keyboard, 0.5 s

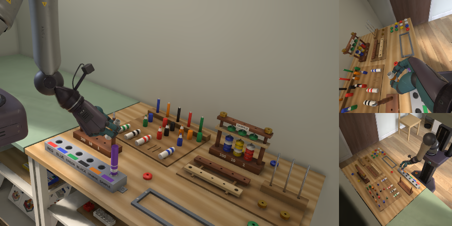R -132 441 814, 43 59 69, 61 37 -70, 15, tips 15 33 123, 23 63 125, 6 62 124, -10 43 56, -22 42 51. Base. Camera 616, 5 42 91, 99 -11 0

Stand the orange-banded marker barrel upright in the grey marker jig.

> a21 f39 s22 k6 e16 l10 x15
